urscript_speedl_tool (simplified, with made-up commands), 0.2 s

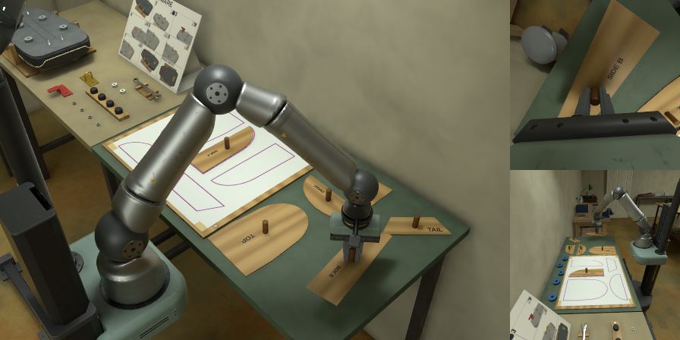R 202 1020 860, 1 100 0, -99 1 11, 15. Base. Camera 1119, -2 65 76, 100 3 0

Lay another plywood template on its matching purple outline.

speedl(in_tool([-0.217, 0.146, -0.039, -0.01, -0.01, -1.21]), a=5)
rq_move(255)
set_base([0.000, 0.000, 0.00])
